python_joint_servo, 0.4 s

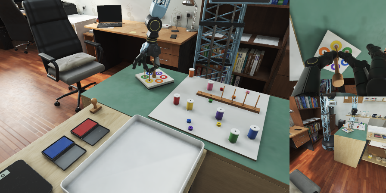R joints 28 64 -15 102 31 16 43, 532 -425 885, -3 -9 -100, -30 -95 9, 0, tips 0 -14 175, 30 95 176, 0 9 177, -30 94 176. Torso joints 758. Base. Camera 1555 -166 1390, -80 -23 -56, -26 96 -2
arm.servo_j([0.487, 1.109, -0.259, 1.788, 0.542, 0.272, 0.754])
arm.gripper.move(0.000)
arm.move_thumb(0.000, -0.014, 0.175)
arm.move_index(0.030, 0.095, 0.176)
arm.move_middle(0.000, 0.009, 0.177)
arm.move_ring(-0.030, 0.094, 0.176)
torso.move(0.758)
base.move(0.000, 0.000, 0.000)

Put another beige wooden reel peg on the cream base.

arm.servo_j([0.490, 1.116, -0.256, 1.784, 0.543, 0.270, 0.753])
arm.move_thumb(0.000, -0.008, 0.173)
arm.move_middle(0.000, 0.000, 0.174)
arm.move_ring(-0.030, 0.095, 0.176)
